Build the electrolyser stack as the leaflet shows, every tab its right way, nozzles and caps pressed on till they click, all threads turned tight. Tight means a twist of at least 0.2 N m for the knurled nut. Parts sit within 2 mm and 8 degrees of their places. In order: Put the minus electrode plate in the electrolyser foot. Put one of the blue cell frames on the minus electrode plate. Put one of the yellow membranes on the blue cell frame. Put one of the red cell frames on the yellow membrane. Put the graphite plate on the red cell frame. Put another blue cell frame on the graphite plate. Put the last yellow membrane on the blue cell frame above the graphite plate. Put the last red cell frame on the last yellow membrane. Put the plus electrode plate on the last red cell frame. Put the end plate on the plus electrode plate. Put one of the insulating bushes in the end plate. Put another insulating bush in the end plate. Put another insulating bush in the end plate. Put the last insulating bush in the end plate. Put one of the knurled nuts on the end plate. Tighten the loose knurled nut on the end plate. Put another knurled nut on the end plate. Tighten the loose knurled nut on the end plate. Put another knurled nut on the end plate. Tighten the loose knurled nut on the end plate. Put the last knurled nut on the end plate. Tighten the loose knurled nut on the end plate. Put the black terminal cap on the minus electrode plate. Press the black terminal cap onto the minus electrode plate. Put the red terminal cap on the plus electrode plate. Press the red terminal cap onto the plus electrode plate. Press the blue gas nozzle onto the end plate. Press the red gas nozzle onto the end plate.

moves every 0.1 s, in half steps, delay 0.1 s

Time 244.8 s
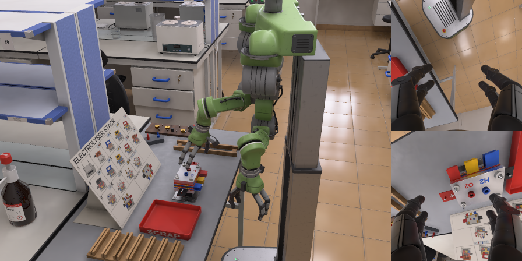C528 R489730624476596517444500417126t518429647i518572647m482572647r482428647e553680672 L538734540500600500578500438093t518554647i518446647m482445646r482555647e559691611

R500498504t500505500i500498500m500498500r500502500
R494498517498496499500t500513500i500492500m500491500r500508500
R484498534499490497500t500512500i500488500m500488500r500512500
R471498562499484493500t500510500i500489500m500489500r500511500
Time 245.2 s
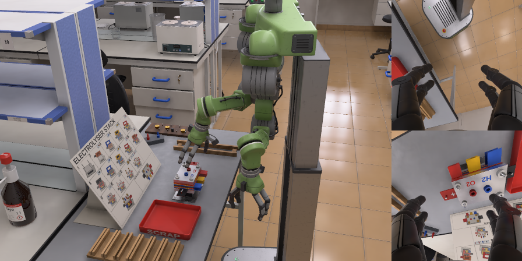C528 R488730626476596515446500416117t518435647i518568647m482568647r482432647e554680673 L537734540500600500578500438093t518554647i518446647m482445646r482555647e559691611

R462500586500478491500t500506499i500490499m500490499r500510499
R455502602501472489500t500504500i500489500m500489500r500511500
R451504612502468490500t500504500i500489500m500489500r500511500
R447506614504466491500t500505500i500488500m500488500r500512500
